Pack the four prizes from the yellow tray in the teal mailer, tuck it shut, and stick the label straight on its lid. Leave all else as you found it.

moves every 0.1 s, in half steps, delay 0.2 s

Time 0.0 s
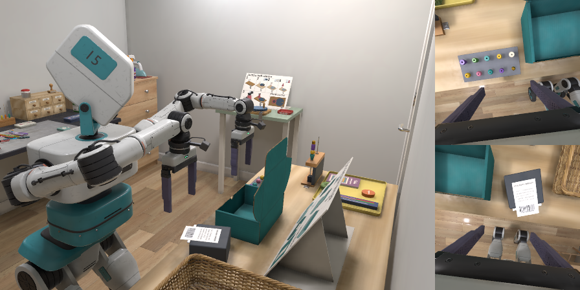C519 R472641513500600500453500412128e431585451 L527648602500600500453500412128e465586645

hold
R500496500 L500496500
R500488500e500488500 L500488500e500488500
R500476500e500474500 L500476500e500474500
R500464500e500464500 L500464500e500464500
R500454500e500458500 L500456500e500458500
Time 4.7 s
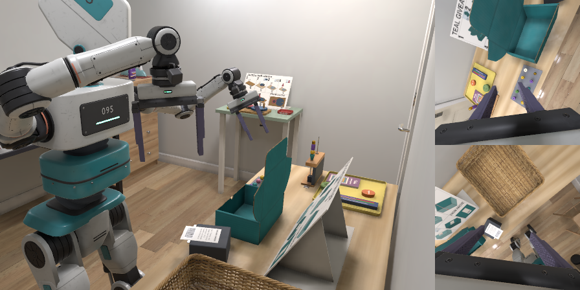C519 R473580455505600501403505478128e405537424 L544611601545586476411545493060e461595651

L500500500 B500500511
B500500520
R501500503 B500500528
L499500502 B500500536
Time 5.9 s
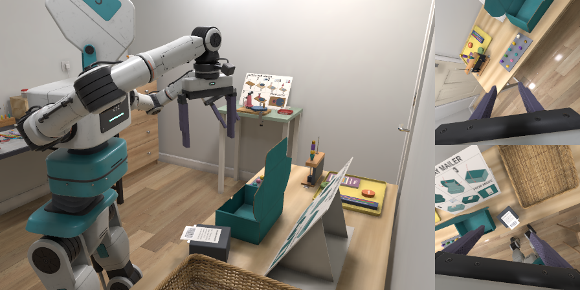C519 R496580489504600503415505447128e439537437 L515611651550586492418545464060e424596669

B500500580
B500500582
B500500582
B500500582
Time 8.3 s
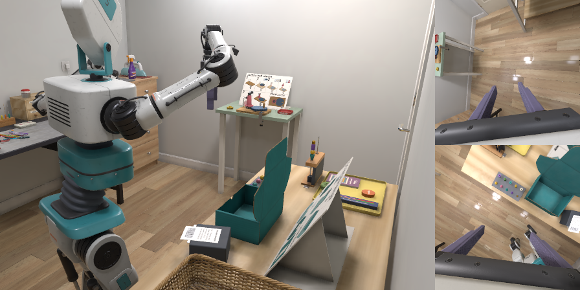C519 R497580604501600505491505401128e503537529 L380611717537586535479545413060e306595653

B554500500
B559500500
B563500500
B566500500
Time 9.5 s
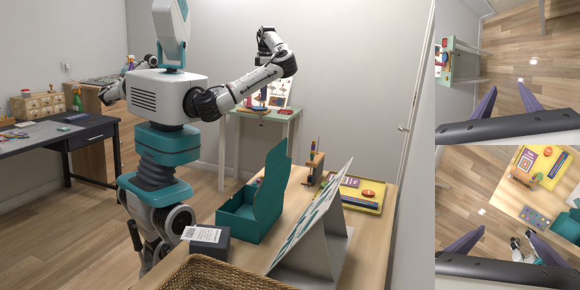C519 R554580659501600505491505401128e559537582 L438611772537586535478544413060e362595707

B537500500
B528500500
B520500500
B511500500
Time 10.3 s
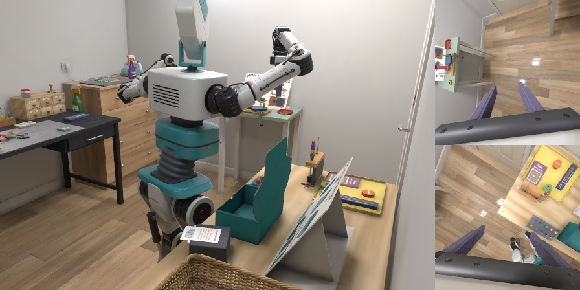C519 R571580674501600505490505401128e578537600 L455611787537586535478544413060e381595725

L504502500 B503500471
R501500498 L503500499500502500500 B504500464
R501500498 B504500458
L502500501 B504500452
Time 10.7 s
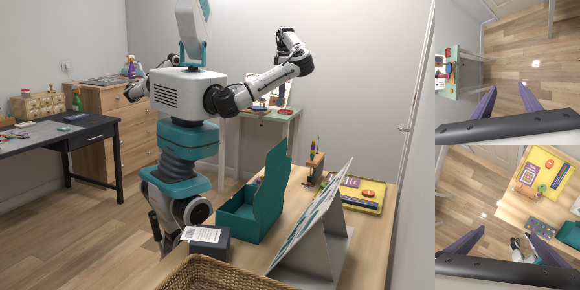C519 R575580666501600505483505402128e577537593 L468611788539586532472544415060e388595730

B504500446
R501500498 B505499440
B505499435
B505500431
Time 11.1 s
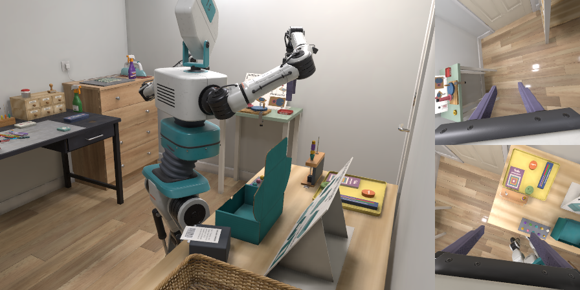C519 R583580649502600505468505405128e574537578 L496611786544586525459544421060e407595740

L501498498 B506500427
B506500423
L503500499 B506499421
B507499419
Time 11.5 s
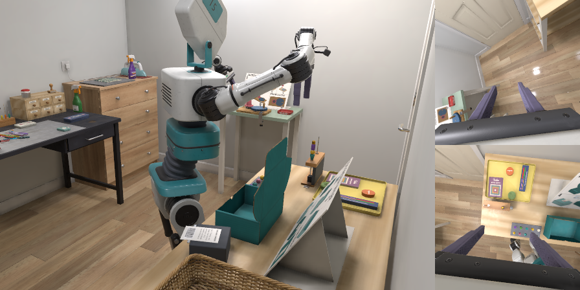C519 R589580623503600504449505414128e565537556 L534611776548586515442544431060e436594750

B507500418
R500500500 B507500417
B506499417
B506499417
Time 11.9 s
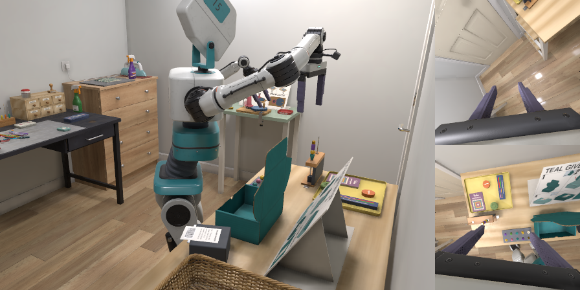C519 R590580593504600504429505430128e550537534 L574611754550586503427544448060e472594754

B506500419
B507500421
B507500423
B506499426
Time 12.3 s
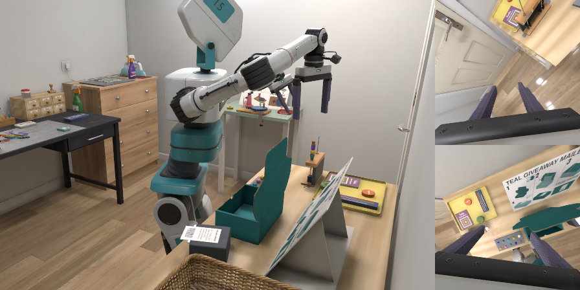C519 R582580563505600503414505450128e529537516 L607611723549586490416544467060e509594749

B505499431
B505500435
L499500502 B505500440
B504500445
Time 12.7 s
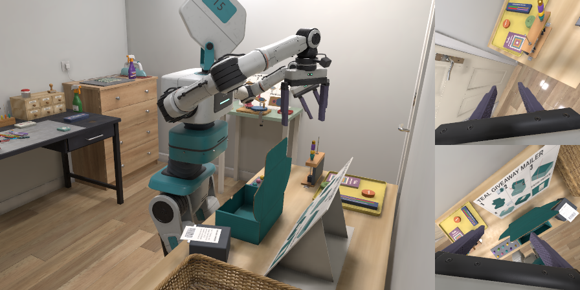C519 R570580539505600502405505470128e507537504 L629611690546586480411544487060e540594736

B504500451
L499498502 B504500457
B503500464
R502500501 B502500471
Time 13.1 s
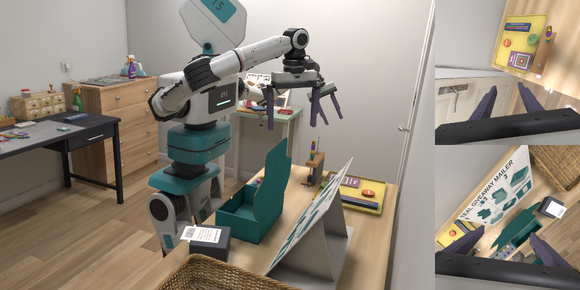C519 R558580524505600501401505486128e489537499 L641611663542586472410544501060e561594722

L499500502 B502500478
B501500485
R504500502 L499502502 B500500492
hold
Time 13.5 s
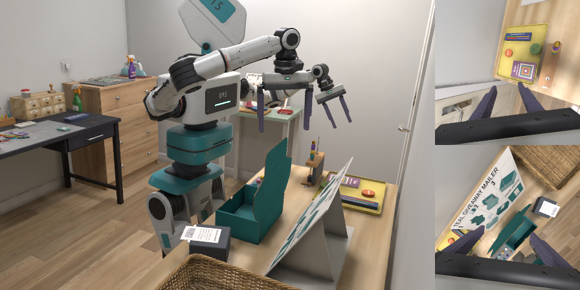C519 R551580517505600500400505494128e479537498 L645611649540586469411544508060e571594713

hold
hold
hold
hold
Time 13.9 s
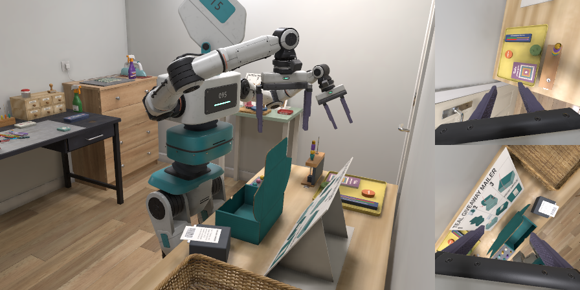C519 R550580516505600500400505495128e478537498 L645611648540586469411544509060e572595711

L504508480504514497500
L508518459507528495500
L511522449509534491500
L511524447509538491500
L510524444512542491500e526478482
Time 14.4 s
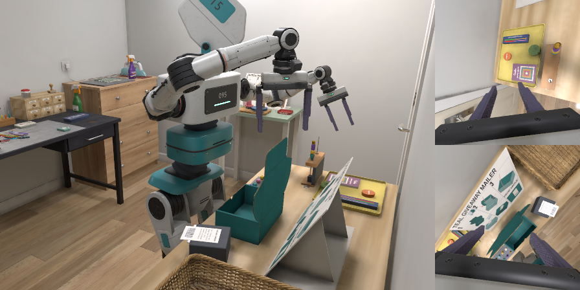C519 R550580516505600500400505495128e478537498 L646613644538587467413545519060e573592712

L512526443514544491500e532520461
L512528440514546491500
L509530446518548492500
L506530455523550494500
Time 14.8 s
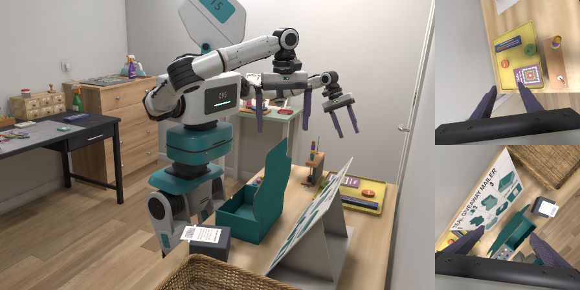C519 R550580516505600500400505495128e478537498 L648619632533588465426547549060e579589707

L503536474528548499500
L497544494528548504500
L494552508528548506500
L494556515528550506500
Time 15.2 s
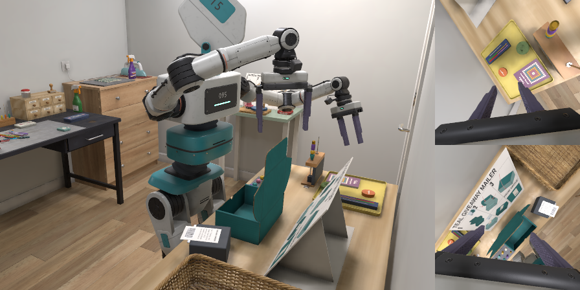C519 R550580516505600500400505495128e478537498 L649626623523593470452538579060e587595693

L492560519525550509500
L493562521524550511500
L491562525521552511500
L491562525519552515500
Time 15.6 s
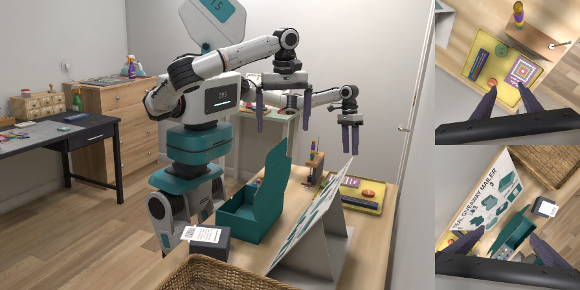C519 R550580516505600500400505495128e478537498 L648638625508598484484517597060e591596685

L492564528518550517500
L493562526516548517500
L493552521512540516500
L495536513508530511500
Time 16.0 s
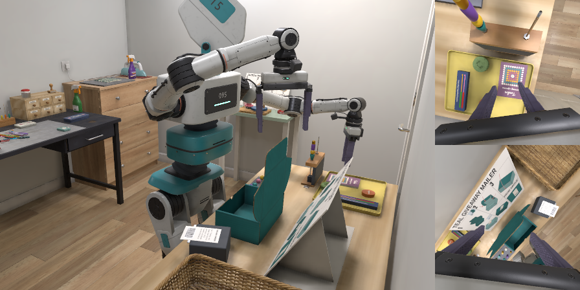C519 R550580516505600500400505495128e478537498 L646652631493600499522503598060e593597678

L496518507503516506500
L500506504
hold
hold
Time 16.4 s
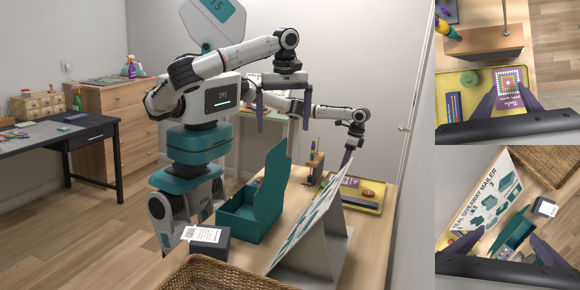C519 R550580516505600500400505495128e478537498 L645661634484598507543500590060e594598672

L501520498
L503540499500502500500
L503544499
L502536501
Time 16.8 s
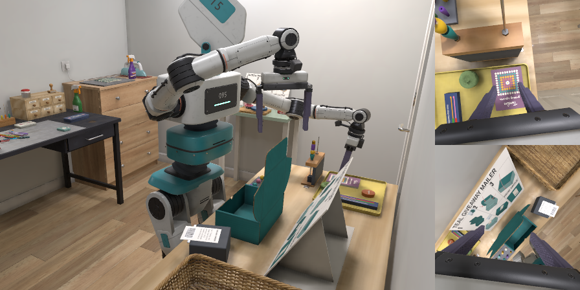C519 R550580516505600500400505495128e478537498 L645662634484598507543500590060e594599672

L500526500
L499518497
L496510491
L492504485e500498500
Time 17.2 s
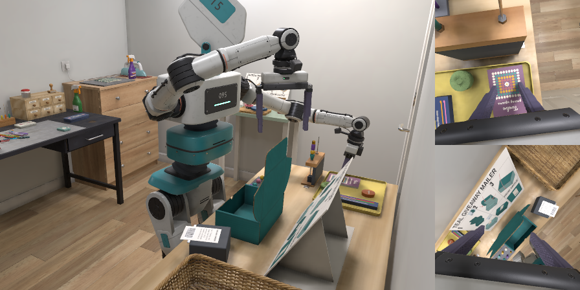C519 R550580516505600500400505495128e478537498 L645670634484598508544500590060e593601670

L490504481500500500500
L491502484500500500514
L494490490
L497476496500500500540
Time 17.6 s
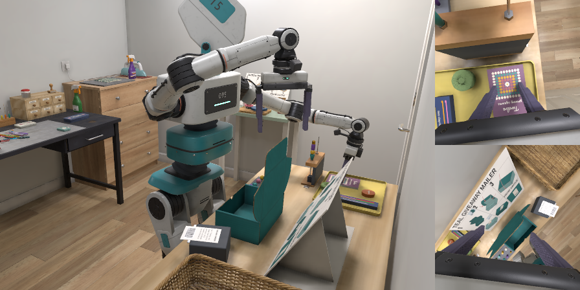C519 R550580516505600500400505495128e478537498 L644671632484598508544500590059e593601670

L500466500500500500540
L500468500500500500540
L501480503500500500524
hold
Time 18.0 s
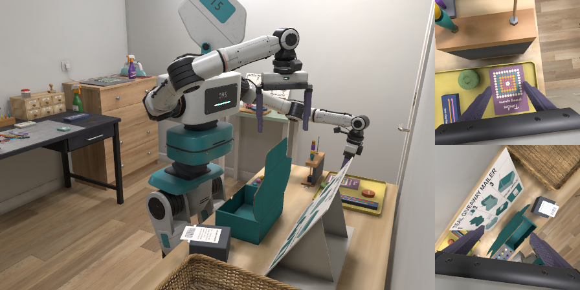C519 R550580516505600500400505495128e478537498 L643667631485599508544500590099e593600670

hold
hold
L500520500
L500540500500498500500
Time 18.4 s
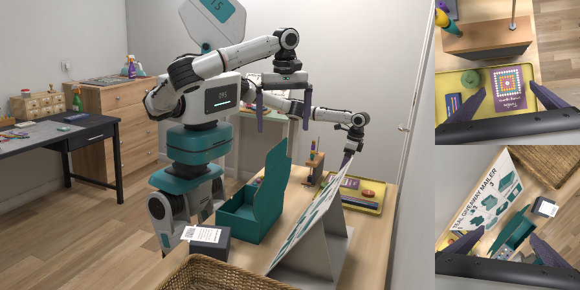C519 R550580516505600500400505495128e478537498 L643664631485599508544500590123e594600671

L500542500
L500530500
L500516500
L500506500
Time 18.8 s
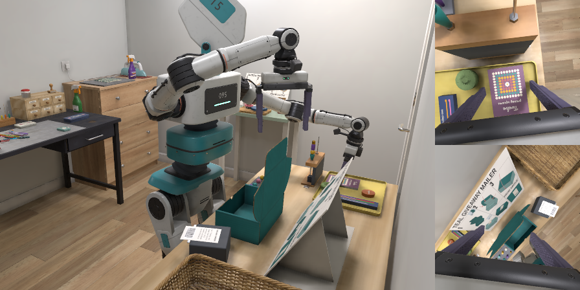C519 R550580516505600500400505494128e478537498 L644670631484598508543500590123e593602670

hold
L500500500500500500471
hold
hold
hold
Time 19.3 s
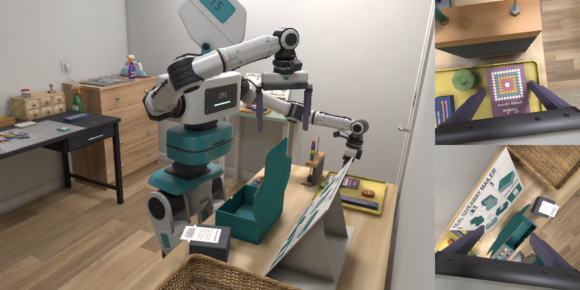C519 R550580516505600500400505495128e478537498 L643673631484598508543500590123e593602669

hold
hold
L500496500
L500476500
L500454500
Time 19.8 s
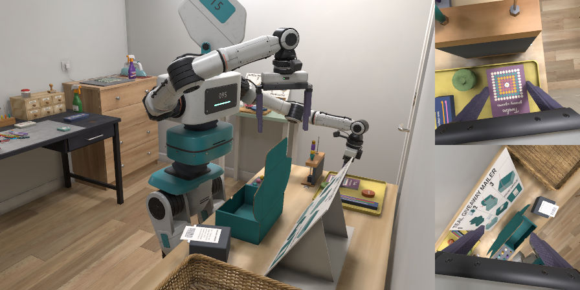C519 R550580516505600500400505495128e478537498 L643673631484598508543500590103e593602669

L500442500
L500444500e507474508
L500464500e506480506
Le504490502
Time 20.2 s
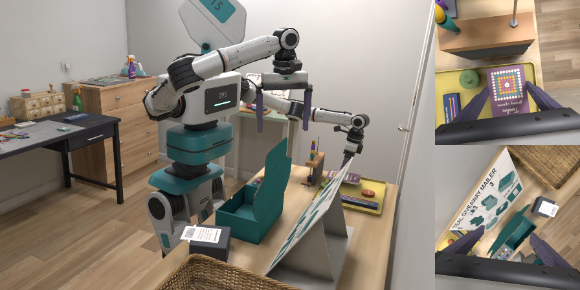C519 R550580516505600500400505495128e478537498 L643665631485599508543500590103e594600671

hold
hold
L502470488505488498500
L505438473510474494500e516466475
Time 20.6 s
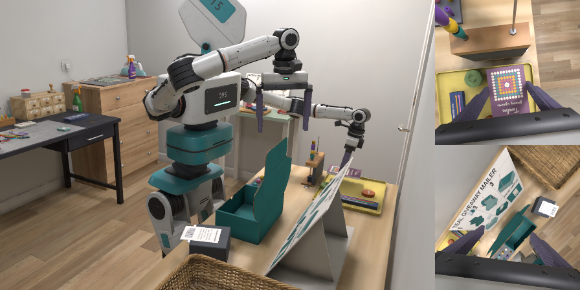C519 R550580516505600500400505495128e478537498 L643660631484598508543500590103e594597672

L502412458516460491500e519442469
L494400452517450489500e523428462
L484396450518446487500e517426464
L474402452517446486500e510434469
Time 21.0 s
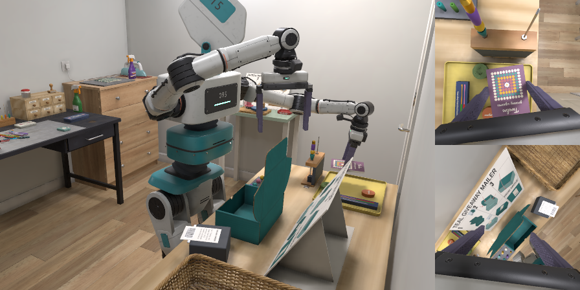C519 R550580516505600500400505495128e478537498 L644649626487598512526492596103e597590667

L459412453515446485500e505438478
Re500500500 L445420455514444483500e502440483
L431430456510444481500e500442491
L417440460508444481500e498444495
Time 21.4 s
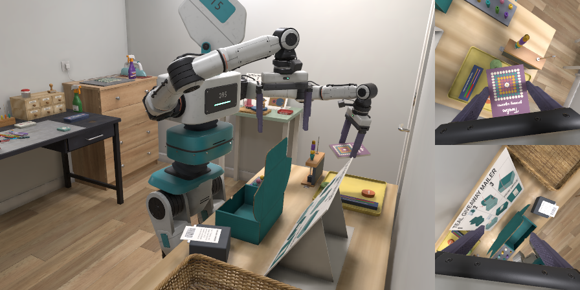C519 R550580516505600500400505494128e478537498 L638627615491598520484479596103e600575660

L401452465508446481500e495448502
L386462466505446482500e492440498
L378474469502450483500e488430498
L374486473500454484500e482424495
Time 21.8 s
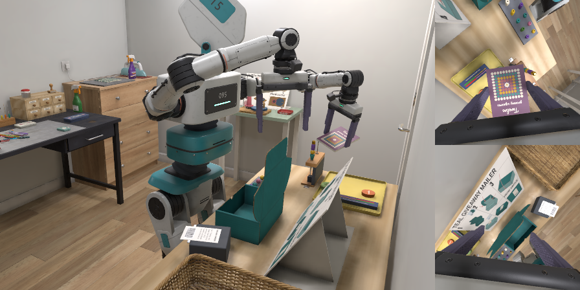C519 R550580516505600500400505495128e478537498 L621614606497597525443478579103e599563660

L371496478499458486500e479426489
L371504483498460487500e482446479
L371508483496462486500e486464467
L370512480494462486500e486470454
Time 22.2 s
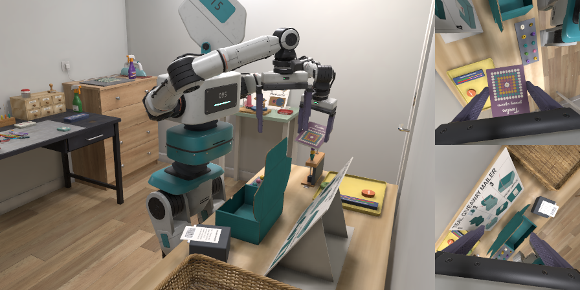C519 R550580516505600500400505495128e478537498 L594610600503597525417488554103e596547658

L370514476493460487500e480466439
L370516471491458486500
L373518466490454485500e469474410
L377522459487452486500e459476403
